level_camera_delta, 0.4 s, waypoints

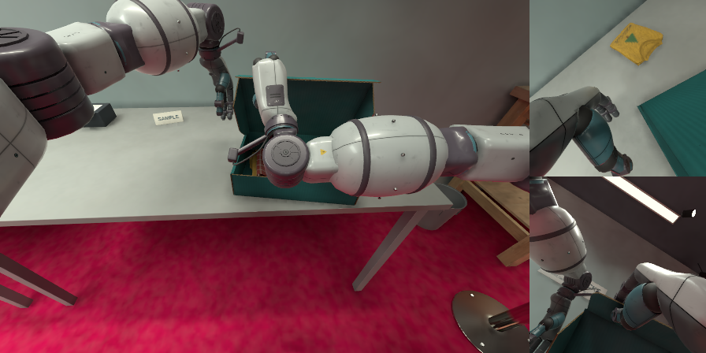R -6 159 536, -10 16 98, -1 -99 16, 0, tips 21 48 153, 29 66 154, 6 66 154. L -141 314 677, -2 84 -54, -5 -54 -84, 86, tips 21 -5 153, 30 -112 155, 6 -111 155. Base. Head -5 42. Camera 490, 0 67 74, 100 0 0

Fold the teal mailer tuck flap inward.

R496527467506500501500t502521492i500487495m500494497 L500500500500500500501t500499500i500500500m500500500 B500500500 E499499
